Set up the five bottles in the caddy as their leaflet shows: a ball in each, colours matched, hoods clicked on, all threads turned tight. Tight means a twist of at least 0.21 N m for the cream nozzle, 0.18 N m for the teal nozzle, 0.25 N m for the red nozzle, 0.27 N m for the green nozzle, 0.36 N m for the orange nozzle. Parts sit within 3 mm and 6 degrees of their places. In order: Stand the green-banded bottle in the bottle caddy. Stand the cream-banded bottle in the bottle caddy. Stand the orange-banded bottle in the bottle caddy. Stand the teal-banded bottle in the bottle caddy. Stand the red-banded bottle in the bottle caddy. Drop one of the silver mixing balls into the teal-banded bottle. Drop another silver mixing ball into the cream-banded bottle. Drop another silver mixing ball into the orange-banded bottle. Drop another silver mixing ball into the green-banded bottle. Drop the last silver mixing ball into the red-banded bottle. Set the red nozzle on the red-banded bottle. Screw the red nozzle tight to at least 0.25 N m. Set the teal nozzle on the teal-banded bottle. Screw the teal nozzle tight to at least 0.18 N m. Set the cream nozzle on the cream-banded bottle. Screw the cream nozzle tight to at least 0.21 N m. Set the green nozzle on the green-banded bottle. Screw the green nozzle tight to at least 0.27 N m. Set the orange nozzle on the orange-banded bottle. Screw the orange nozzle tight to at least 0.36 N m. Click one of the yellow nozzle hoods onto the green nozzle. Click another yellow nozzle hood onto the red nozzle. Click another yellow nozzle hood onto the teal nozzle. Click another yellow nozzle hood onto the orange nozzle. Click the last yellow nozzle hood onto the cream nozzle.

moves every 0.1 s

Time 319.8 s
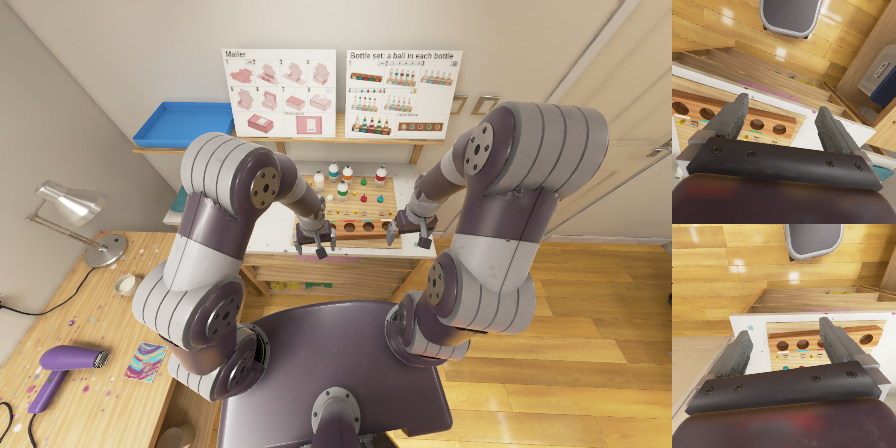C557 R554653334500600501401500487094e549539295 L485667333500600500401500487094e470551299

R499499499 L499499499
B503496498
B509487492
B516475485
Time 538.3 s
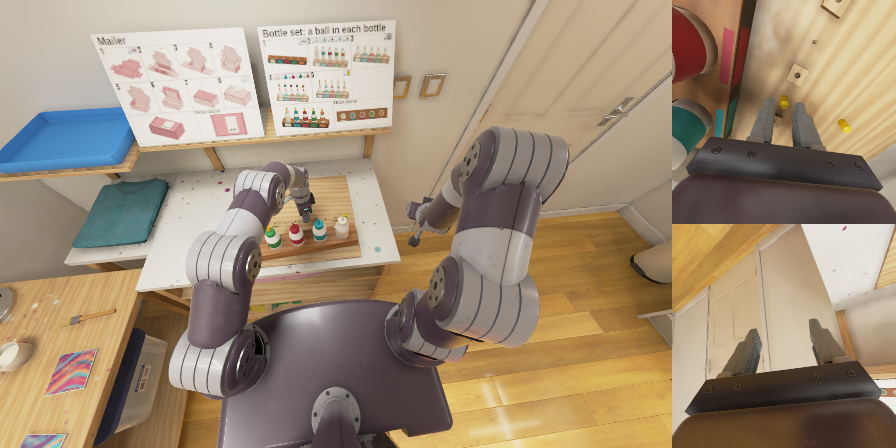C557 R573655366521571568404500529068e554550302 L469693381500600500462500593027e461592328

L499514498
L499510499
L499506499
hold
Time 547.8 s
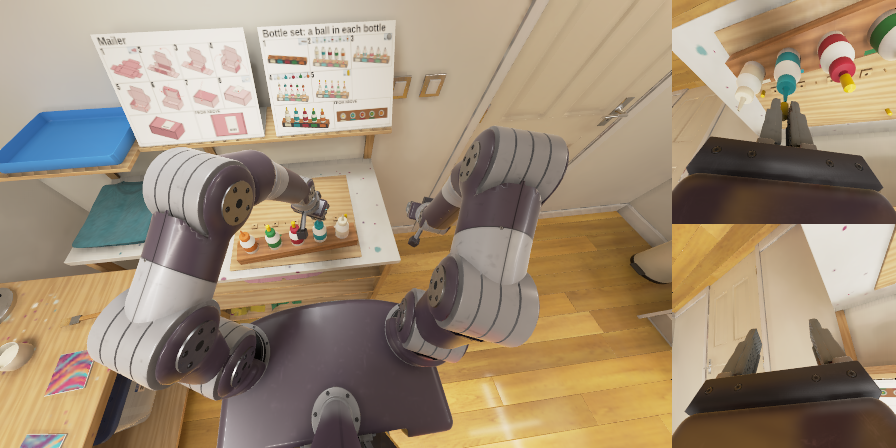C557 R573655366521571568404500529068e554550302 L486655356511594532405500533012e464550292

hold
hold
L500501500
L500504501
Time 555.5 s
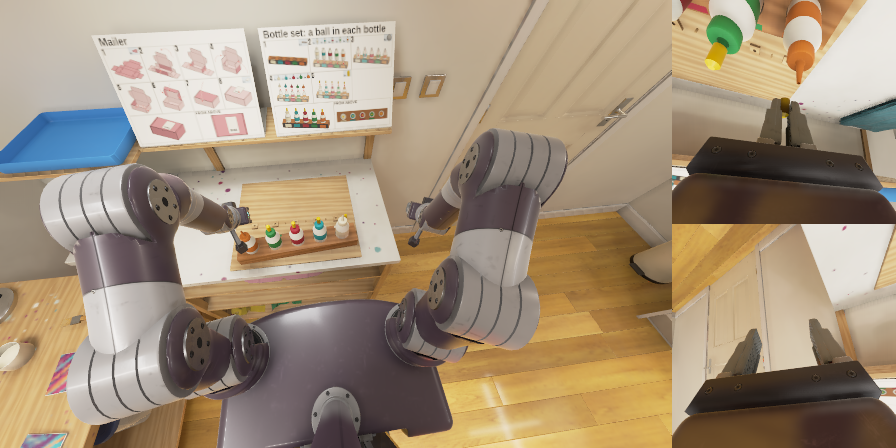C557 R574655366521571568404500529068e554551302 L423655353484581556404500472012e443550284

L499498475499498500500
L499500487
hold
hold
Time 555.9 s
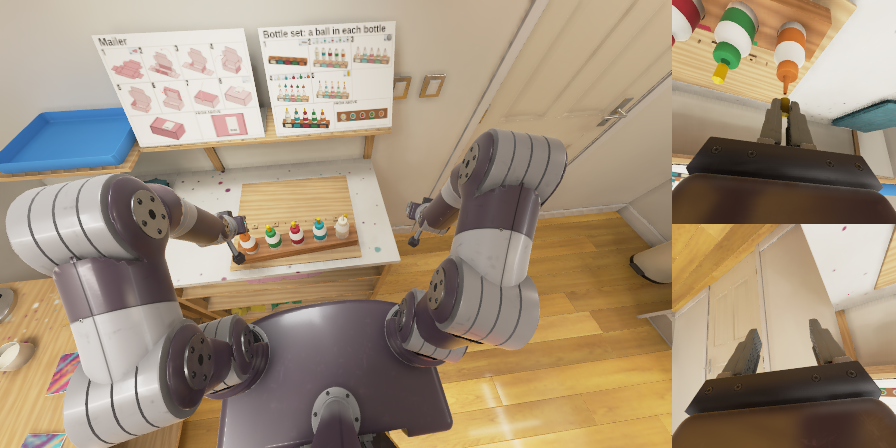C557 R574655366521571568404500529068e554551302 L423654346483582555405500470012e443548280

L500500499
hold
hold
hold
Re498503494 L501501498e501504496
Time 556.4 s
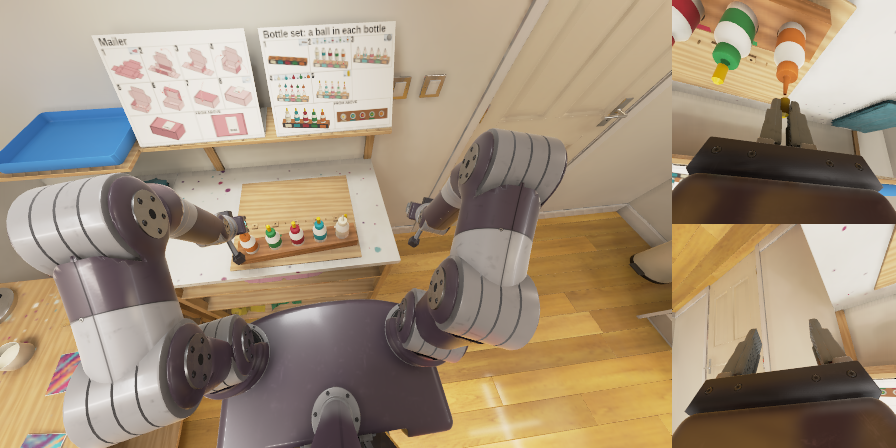C557 R574655366521571568404500529068e554551302 L423654346483582555405500470012e443548280

L502504497e501504499
Re499500497 L502509497e498502509
Re500500499 L501513498e495503518
Re500501498 L500514499e495505517
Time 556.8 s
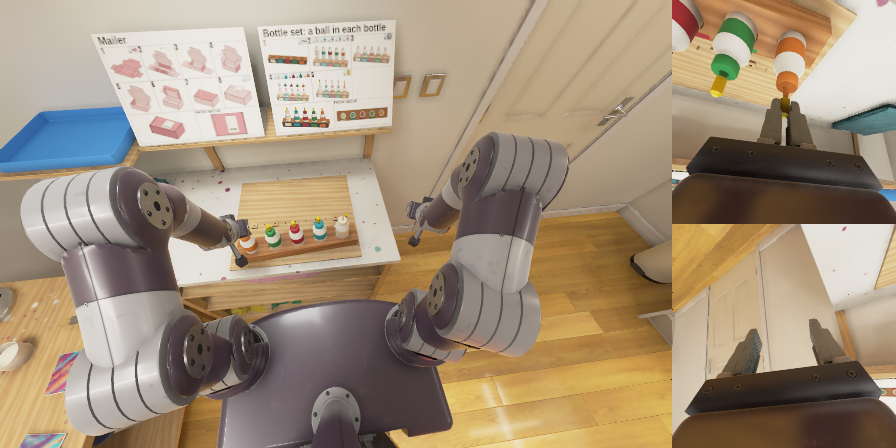C557 R573654366521571568404500529068e554551300 L423658345483582555405500470012e443549283

Re500501498 L500512499e496506513
Re500500498 L500509499e497505510
L500507498
L500507498
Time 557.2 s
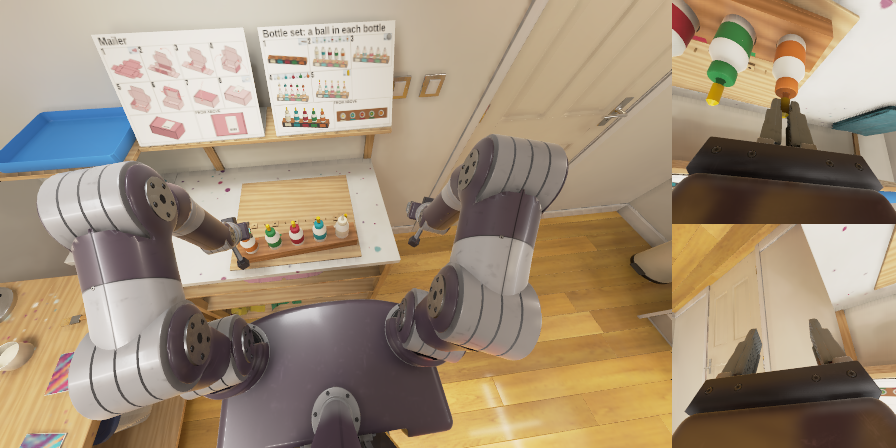C557 R573654366521571568404500529068e553551300 L423661346482581556405500470012e441551288

hold
hold
R499499501500500500460 L500503499498500499515
L500500498
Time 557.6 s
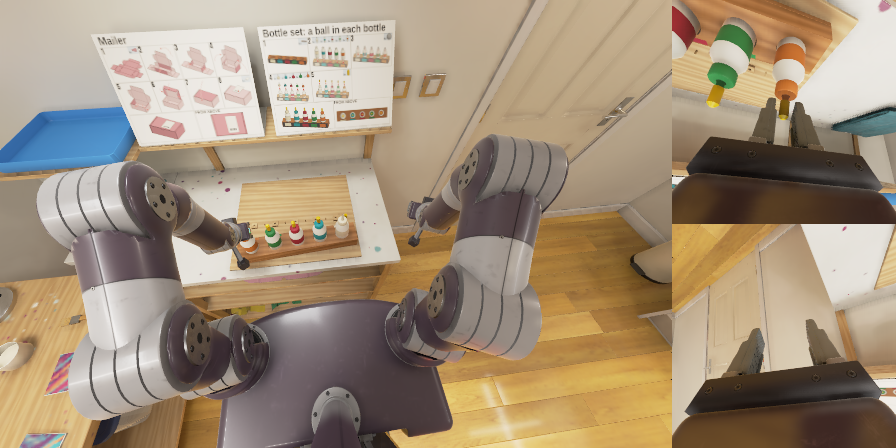C557 R573654366521571568404500529044e554551300 L423661345483582555405500470027e441550287

L499498500
hold
hold
hold
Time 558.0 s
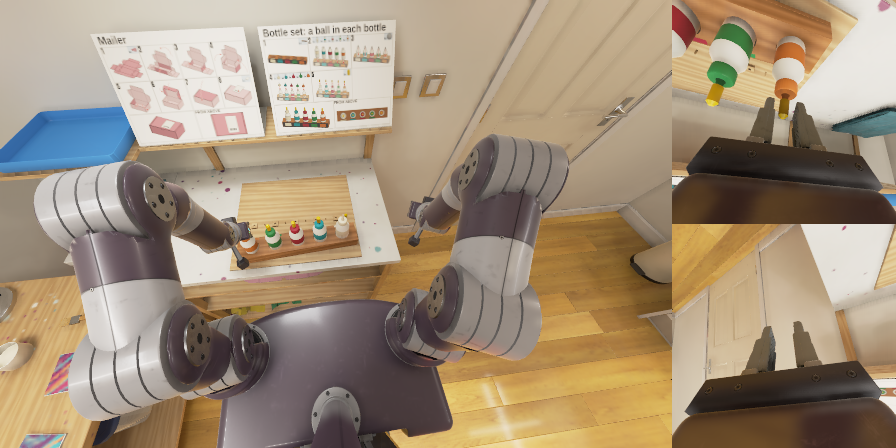C557 R573654366521571568404500529028e554551300 L423661345483582555405500470027e441550287

hold
hold
R495498501500499500500
R487496504500496500500
R475501508498493500500 L500493498498500499500
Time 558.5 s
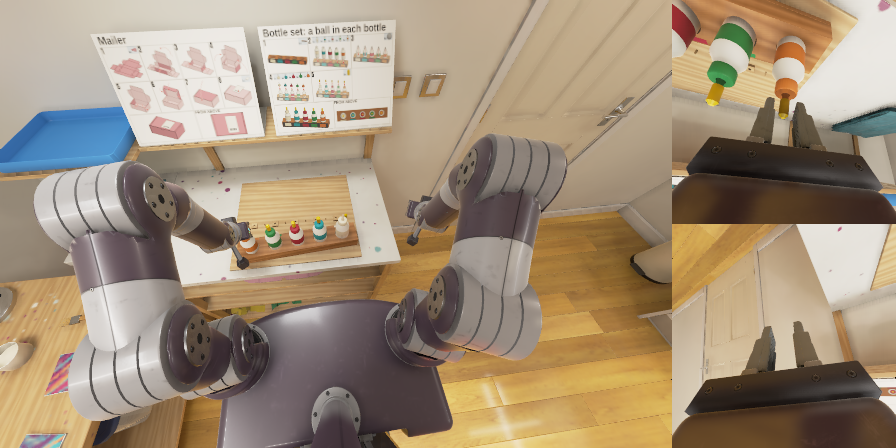C557 R571654367519571568404500526028e553551299 L423661345483582555405500470027e441550287

R460513514495489501500 L499483497494499498500
R450525517489485502500 L493477489487497496500
R448531516482485503500 L485476476478493492500
R457526512481488502500 L482481473477492491500
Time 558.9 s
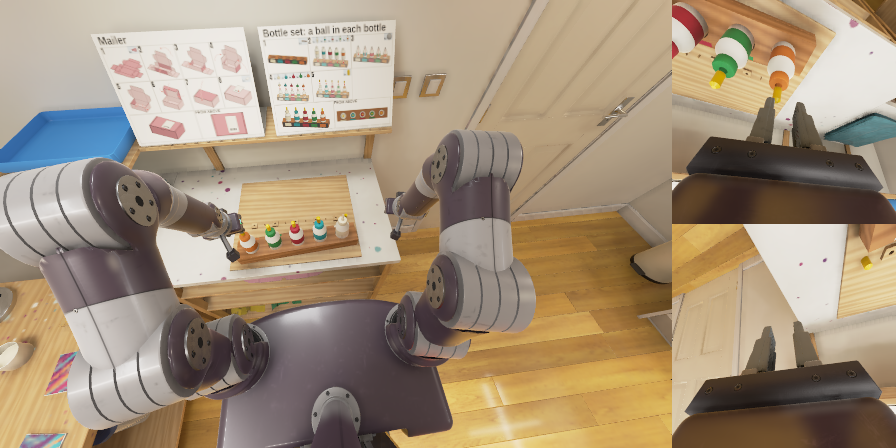C557 R551663374505582557400501508028e547555310 L420652340487592537406501465027e442543280

R472516506486492501500 L484490480484494494500
R483509503491495501500 L489497486490495496500
R487506502493496500500 L491499488492496497500
R487506502493496500500 L492499489493496497500
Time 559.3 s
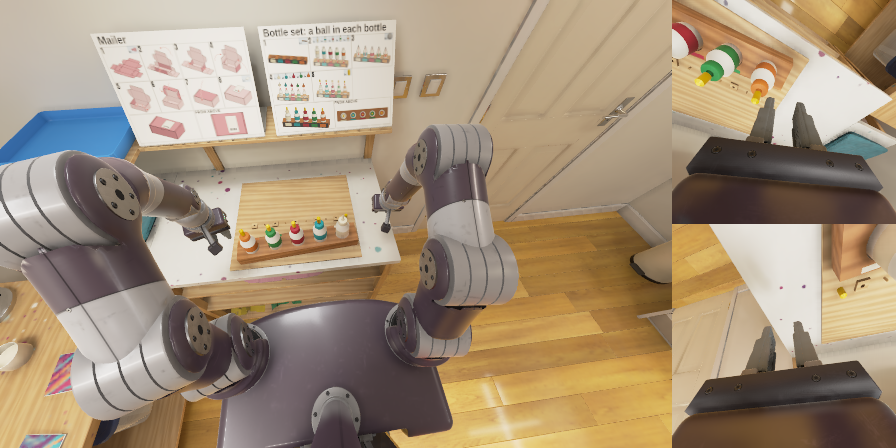C557 R542669377500590543400501498028e544557317 L415649333492598519409501458027e440542280

R484506504493496501500 L492499490493496497500
R485506504493496500500 L492499490494496497500
R489507503493497498500 L491499489494496497500
R484510503491495498500 L490499489493496497500
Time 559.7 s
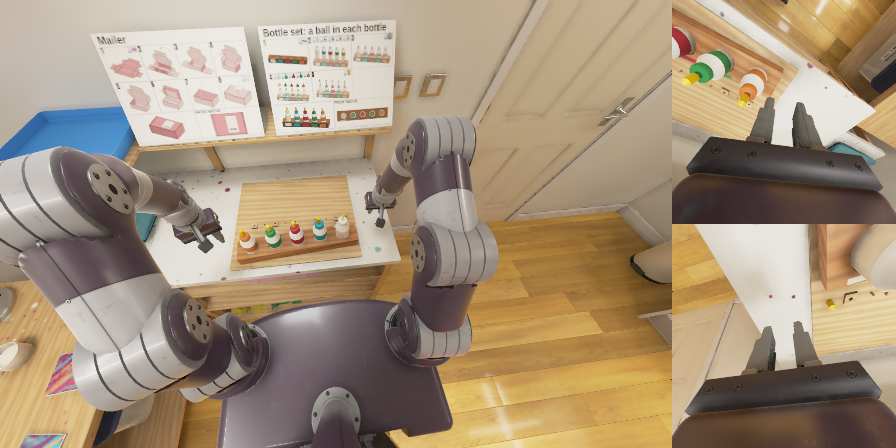C557 R537672378498594533400501493028e541559323 L412649329496600509412501452027e437542281

R469518508483487497500 L487499487493495497500
R455526513478481496500 L486500488494494497500
R453529515482480496500 L491500493496496498500
R459528514488482497500
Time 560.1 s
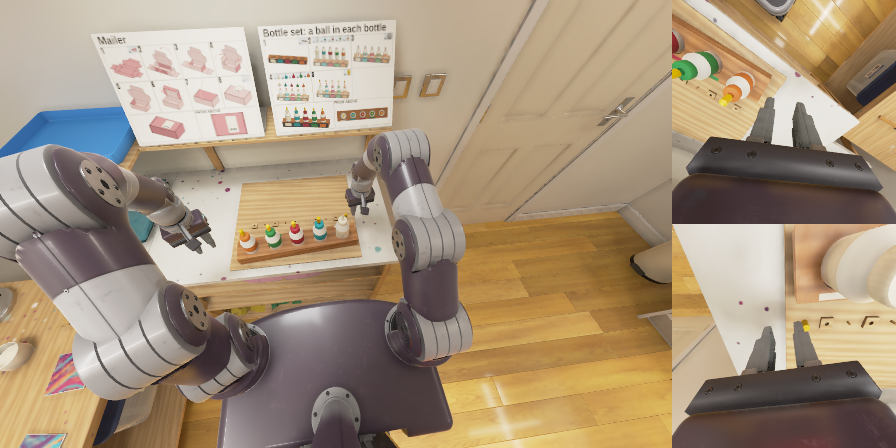C557 R520682384500600505405502469028e530575335 L407649325501600500416501446027e434543282

R473521509495488499500
R486514504499493501500
R495506501
R499502501
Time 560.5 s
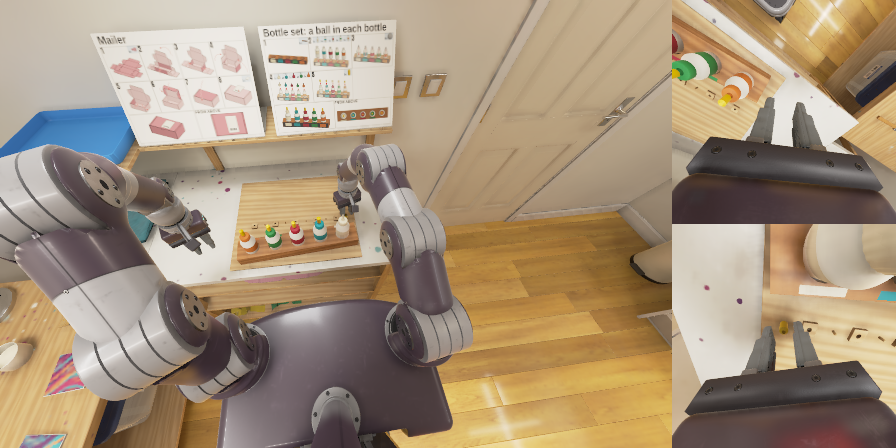C557 R512689386501600500410500457028e525585338 L407649324500600500416500446027e434543282

hold
hold
hold
L501499499
hold
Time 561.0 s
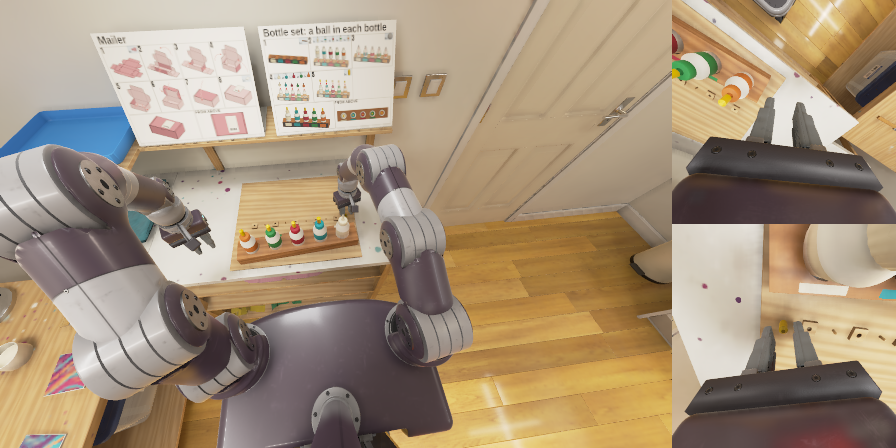C557 R511690387500600500410500457028e525585339 L407649324500600500416500446027e434543282

hold
hold
hold
R501499499
L502499499
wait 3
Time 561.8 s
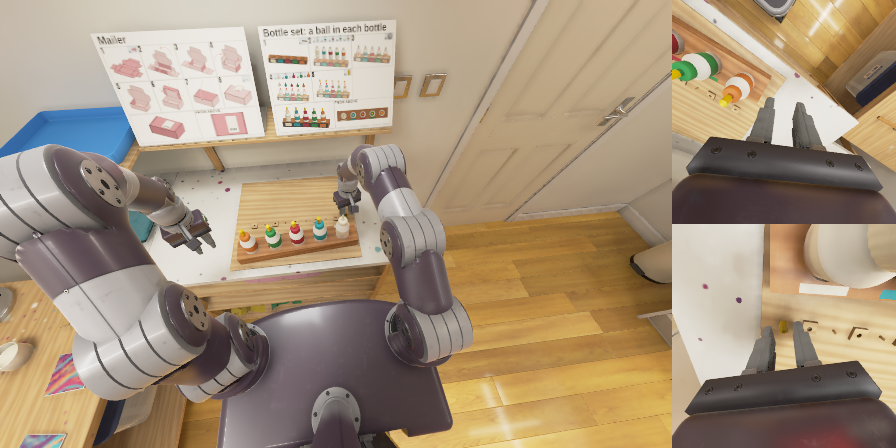C557 R512690387500600500410500457028e525585339 L407649324500600500416500446027e434543282

R501506501
R501513502
R501514501
R500511500
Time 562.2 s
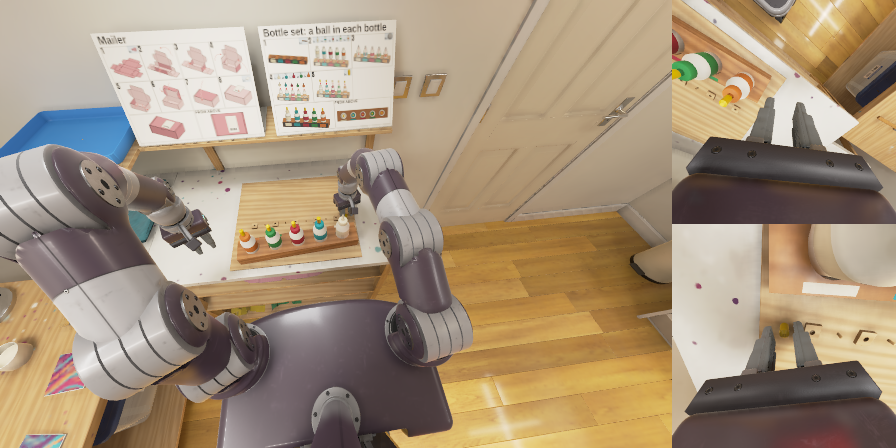C557 R512694387500600500410500457028e525589340 L407649324500600500416500446027e434543282

R500506499
hold
hold
hold
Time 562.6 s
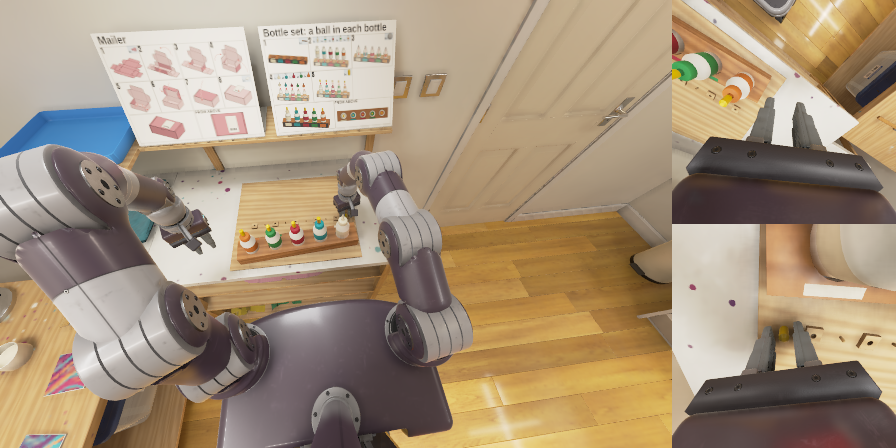C557 R512696388500600500410500457028e525590340 L407649324500600500416500446027e434543282

R501499499500500500479
hold
hold
hold
R501497500
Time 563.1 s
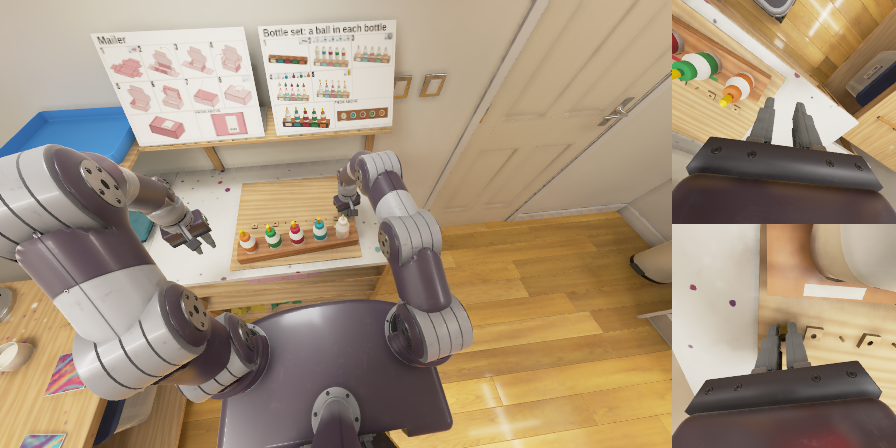C557 R512696387500600500410500457013e525590340 L407649324500600500416500446027e434543282

R501489500
R500478499
R500462497500501500500
R500450495
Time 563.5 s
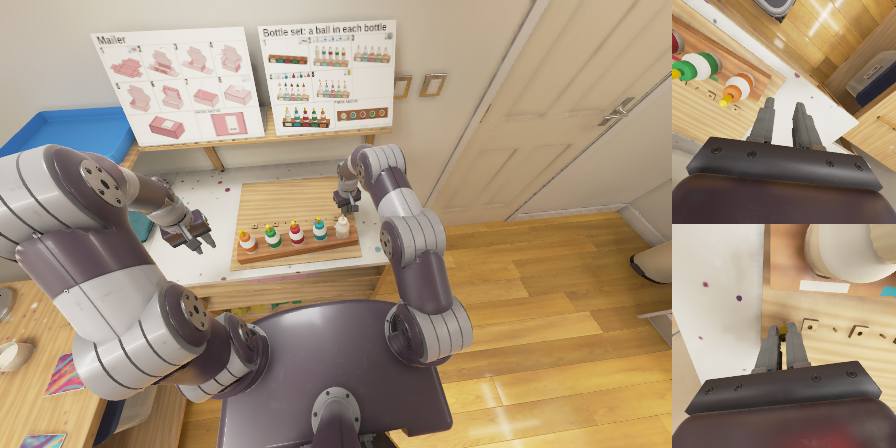C557 R512686387500600501409500458012e525583338 L407649324500600500416500446027e434543282

R498444490499501500500
R497445484499502499500
R496449473499501499500
R494456463499499500500
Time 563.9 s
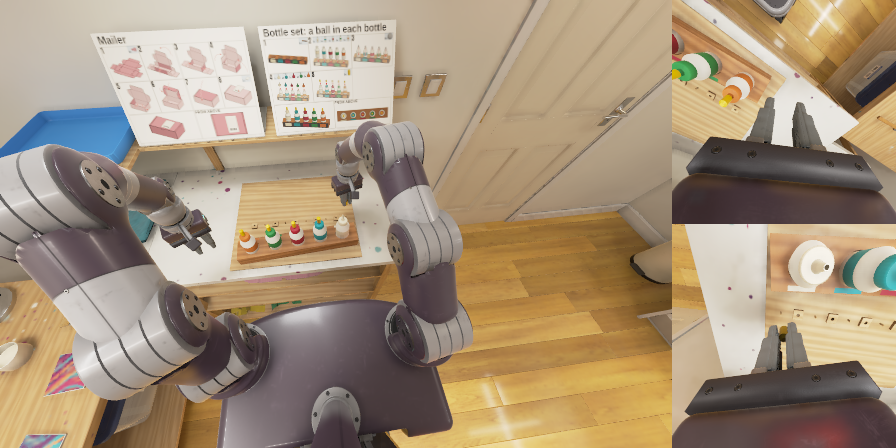C557 R510663380500600502409501459012e526564327 L407649324500600500416500446027e434543282

R494465457498498500500
R494473457498497500500
R496486468499497500500
R498497480499498500500
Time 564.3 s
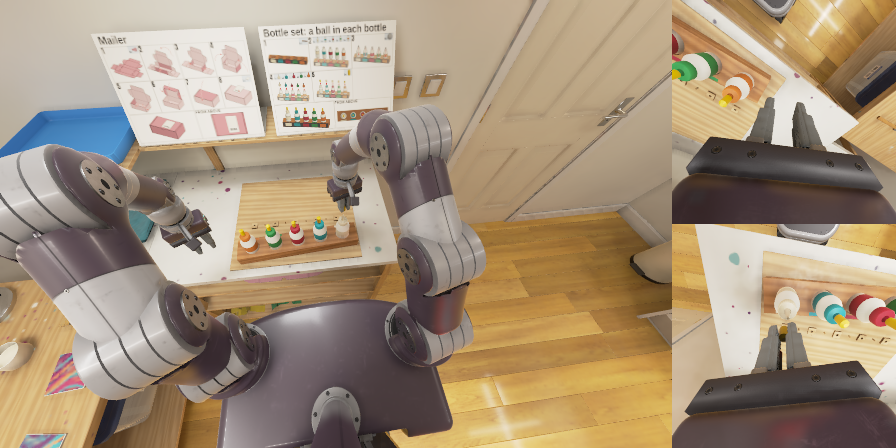C557 R508652364500600501410501456012e527551315 L407649325500600500416500446027e434543283

R499502490
R500501497
hold
hold
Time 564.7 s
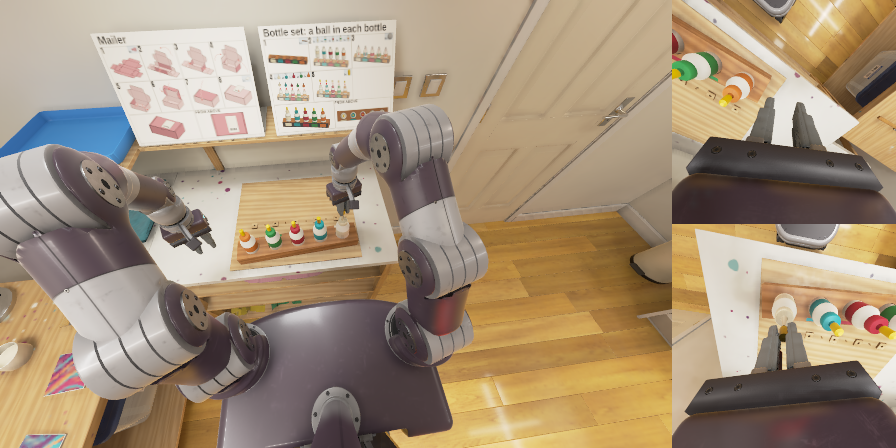C557 R507653362500600500411500455012e526550313 L407649325500600500416500446027e434543283

hold
hold
R501501499
R501504498
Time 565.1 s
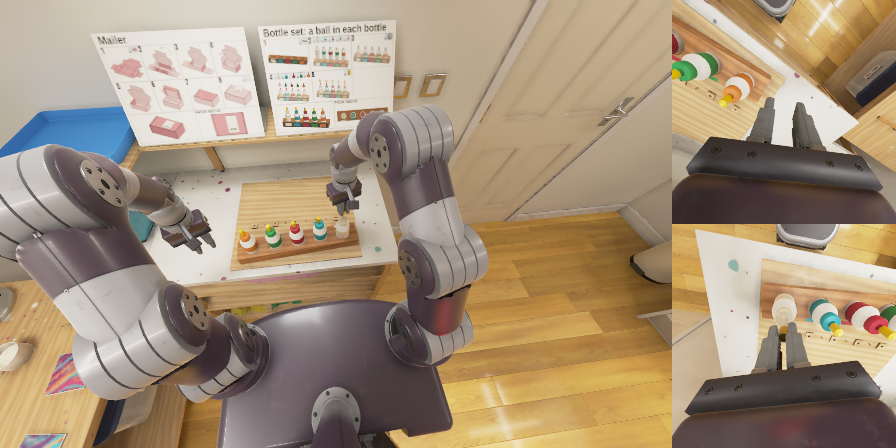C557 R507653362500600500411500455012e526550314 L407649325500600500416500446027e434543283

R501510498
R501514498
R501513499
R501511499
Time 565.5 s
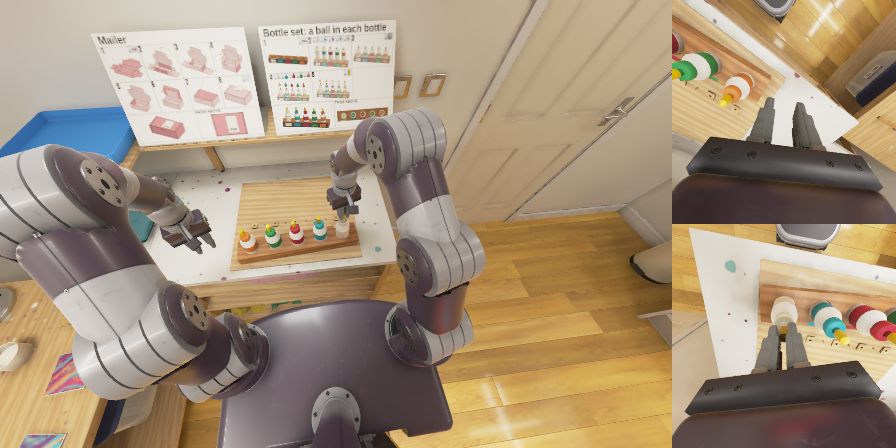C557 R507658361500600500411500455012e526553316 L407649325500600500416500446027e434543283

R501509499
R501506499
R501506498
hold
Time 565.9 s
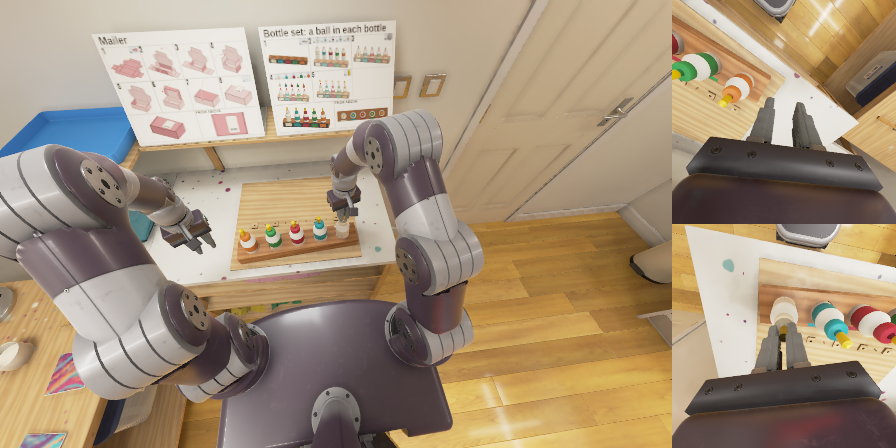C557 R507660362500600501411501455012e525554317 L407649325500600500416500446027e434543284

hold
hold
R501502498499500500515
R501500498
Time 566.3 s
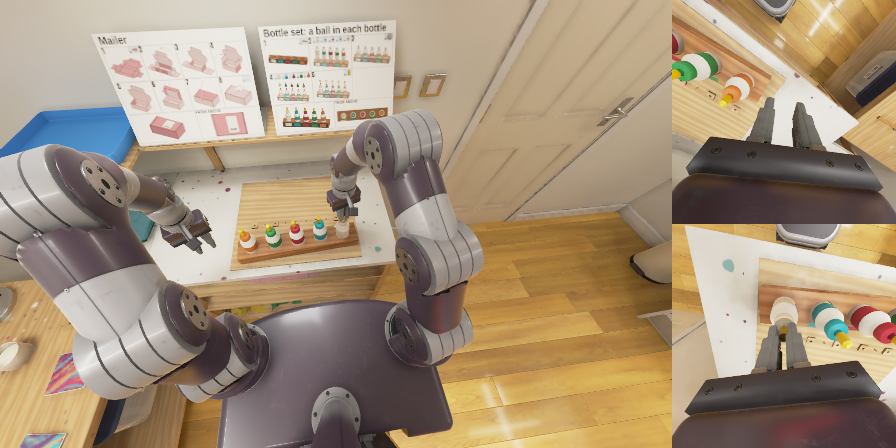C557 R507660362500600500411500455017e525554317 L407649325500600500416500446027e434543283

R501499499
R501496499
R502489498
R505479498
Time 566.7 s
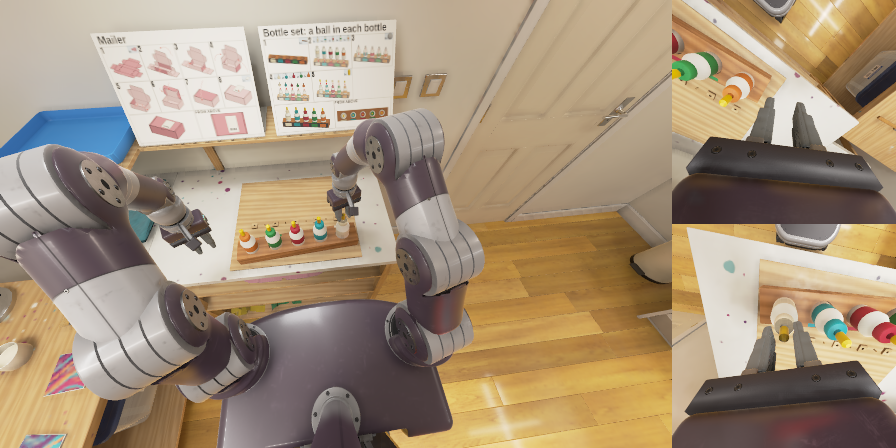C557 R507658361500600500411500455027e526553315 L407649325500600500416500446027e434543282

R513468496500503500500
R523460493500506500500
R530459490500507500500
R532463488500508500500 L501499499
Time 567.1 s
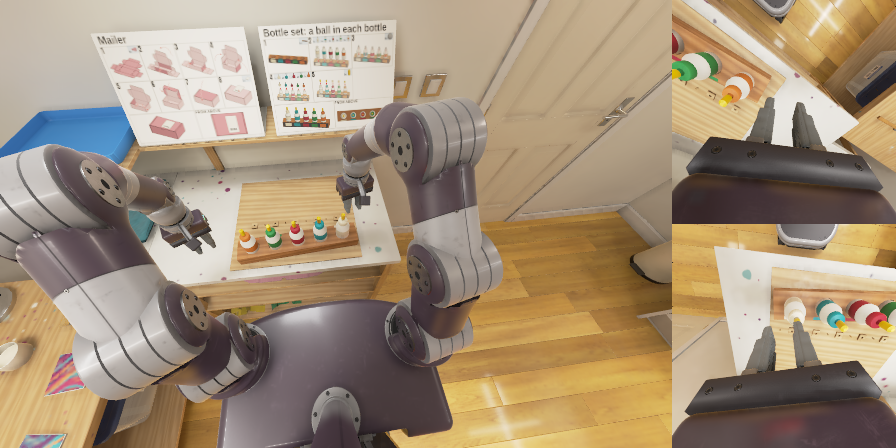C557 R516643358500600501408500462027e533544306 L407649325500600500416500446027e434543283

R524472490500506500500
R514481494499504499500
R506491497
hold
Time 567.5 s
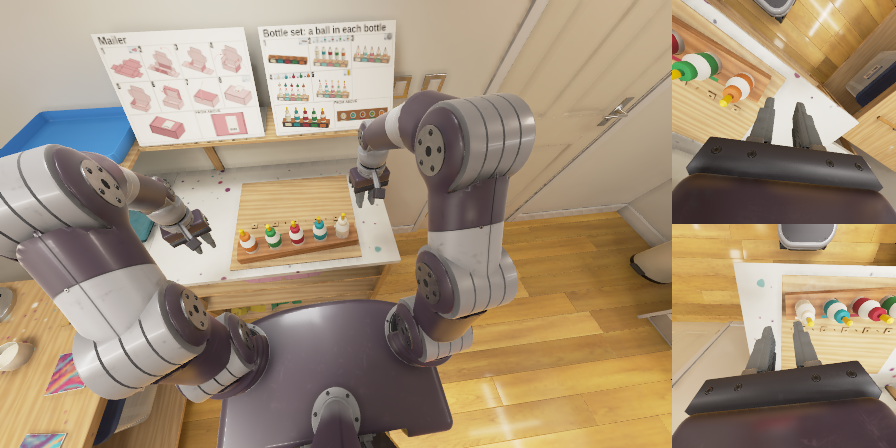C557 R523634356500600500405500468027e537540300 L407649325500600500416500446027e433543283

hold
R501499499
hold
hold
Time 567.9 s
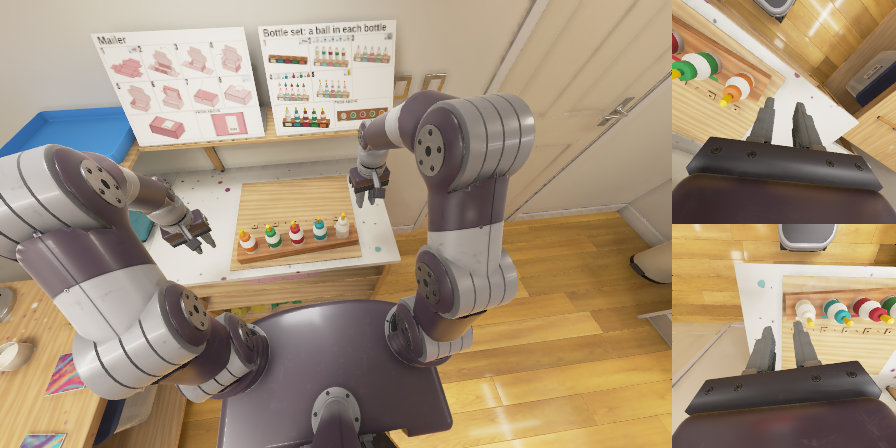C557 R523634356500600500405500468027e537540300 L407649325500600500416500446027e434543283

hold
hold
hold
hold
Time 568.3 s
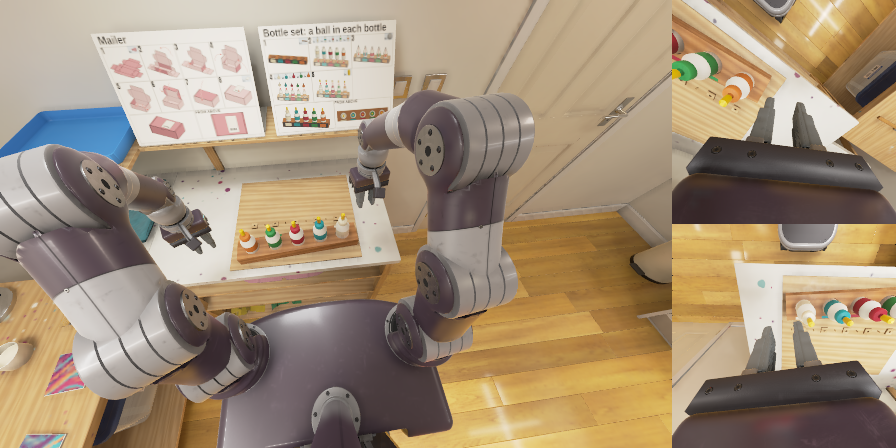C557 R523634356500600500405500468027e537540300 L407649325500600500416500446027e434543283

hold
hold
hold
hold
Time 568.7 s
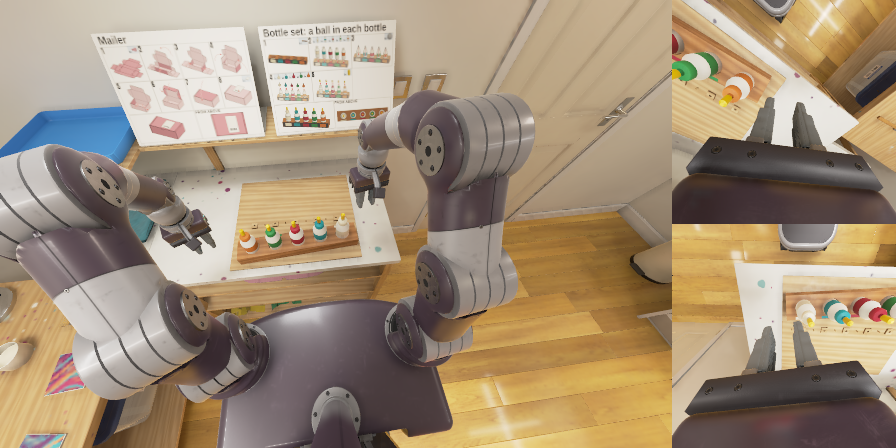C557 R523634356500600500405500468027e537540300 L407649325500600500416500446027e434543283

done
